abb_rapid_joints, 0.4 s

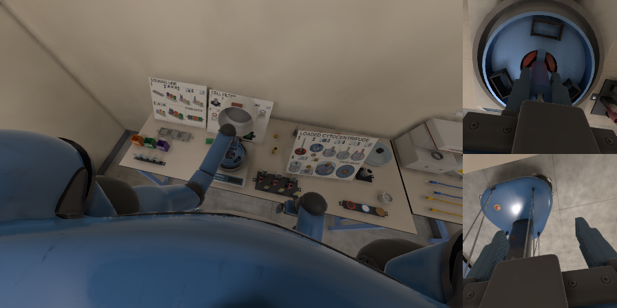R joints 3 -31 139 0 -108 0, 237 -223 221, 0 0 -100, -5 -100 0, 94. L joints -13 13 85 -2 -90 11, 539 115 156, 14 0 -99, -4 -100 0, 28. Torso joints 828. Base. Camera 94 13 954, 46 10 -88, 20 -98 0
T_ROB_R: MoveAbsJ [2.9,-31.5,139.3,0.0,-107.8,0.1], vmax, fine, tool0;
T_ROB_R: g_MoveTo 94.0;
T_ROB_L: MoveAbsJ [-13.2,13.1,85.4,-1.7,-90.4,10.9], vmax, fine, tool0;
T_ROB_L: g_MoveTo 27.9;
Set_torso [827.6];
Set_base [0.0,0.0,0.0];

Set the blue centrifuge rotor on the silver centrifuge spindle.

T_ROB_R: MoveAbsJ [3.0,-31.6,139.3,0.0,-107.7,0.0], vmax, fine, tool0;
T_ROB_L: MoveAbsJ [-13.3,13.1,83.9,-1.7,-88.9,11.0], vmax, fine, tool0;
T_ROB_L: g_MoveTo 0.2;
